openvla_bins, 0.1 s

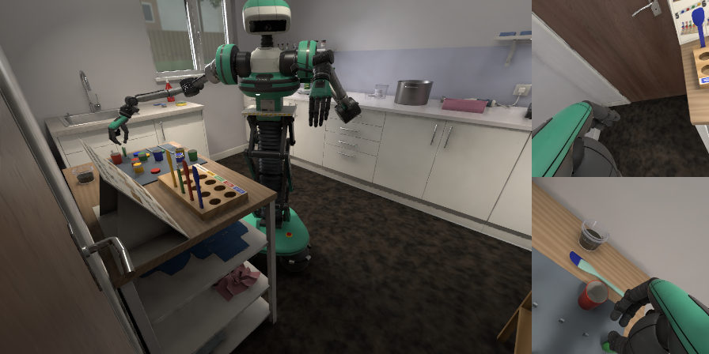R -769 -187 1270, 3 89 46, -71 34 -62, 12, tips 15 34 123, 24 61 125, 6 61 124, -10 40 65, -21 39 59. L 177 -215 880, 3 89 46, 23 -45 86, 96, tips 15 12 123, 21 -106 124, 4 -106 125, -13 -107 122, -28 -104 102. Base. Camera 1347, -3 -89 -46

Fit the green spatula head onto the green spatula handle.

125 127 132 128 126 128 45 128 128 128 128 128 128 128 128 128 128 128 128 128 128 128 128 128 128 128 128 128 255 128 128 128 128 128 128 128 128 128 128 128 128 128 128 128 128 128 128
